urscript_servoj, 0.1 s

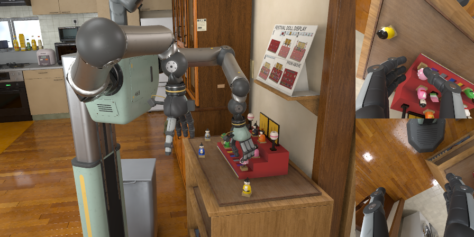R joints 121 48 -95 144 -84 27 97, 337 -186 370, 0 0 -100, 0 100 0, 126, tips 0 -75 145, 23 74 147, 0 74 147, -23 74 147. L joints 91 47 -113 115 -73 -15 123, 460 255 141, 8 9 -99, -83 56 -2, 36, tips 0 28 145, 23 -26 147, 0 -26 147, -23 -26 147. Torso joints 781. Base. Camera 674 -1021 727, -35 88 -30, 93 36 -4
servoj([2.1154, 0.8348, -1.6540, 2.5199, -1.4584, 0.4721, 1.6965]) # right
rq_move(0) # right
set_thumb([0.000, -0.075, 0.145]) # right
set_index([0.023, 0.074, 0.147]) # right
set_middle([0.000, 0.074, 0.147]) # right
set_ring([-0.023, 0.074, 0.147]) # right
servoj([1.5938, 0.8205, -1.9640, 2.0100, -1.2681, -0.2551, 2.1496]) # left
rq_move(182) # left
set_thumb([0.000, 0.028, 0.145]) # left
set_index([0.023, -0.026, 0.147]) # left
set_middle([0.000, -0.026, 0.147]) # left
set_ring([-0.023, -0.026, 0.147]) # left
set_torso([0.781])
set_base([0.000, 0.000, 0.0000])

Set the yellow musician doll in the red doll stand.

servoj([2.1173, 0.8358, -1.6524, 2.5199, -1.4588, 0.4756, 1.6958]) # right
servoj([1.5818, 0.6870, -1.9488, 1.9339, -1.2358, -0.2387, 2.0498]) # left
rq_move(181) # left
set_index([0.023, -0.027, 0.147]) # left
set_middle([0.000, -0.027, 0.146]) # left
set_ring([-0.023, -0.027, 0.147]) # left
set_torso([0.780])
set_base([0.000, 0.000, -0.0002])
